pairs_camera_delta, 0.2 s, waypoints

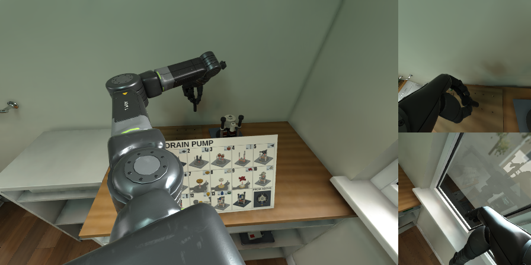R 499 190 48, 0 76 65, 91 -28 32, 96, tips 15 -12 123, 21 106 124, 4 106 125, -13 107 122, -28 104 102. L -21 -159 773, 0 76 65, 68 48 -56, 19, tips 15 -29 124, 24 -63 125, 7 -62 125, -10 -43 56, -22 -42 51. Base. Head 65 41. Camera 1484, 0 -76 -65

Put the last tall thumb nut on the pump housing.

R: position x=+2 y=+1 z=+0 rotation rx=+0.0 ry=-0.1 rz=+0.0 | L: position x=+1 y=+0 z=+0 rotation rx=+0.0 ry=-0.1 rz=+0.1 grip=-15 thumb thumb_x=+1 thumb_y=-11 thumb_z=-3 index index_x=-1 index_y=+6 index_z=-2 middle middle_x=+0 middle_y=+5 middle_z=-2 ring ring_x=+0 ring_y=+0 ring_z=+0 little little_x=+0 little_y=+0 little_z=+0 | base forward=+4 left=-1 turn_left=-5.6
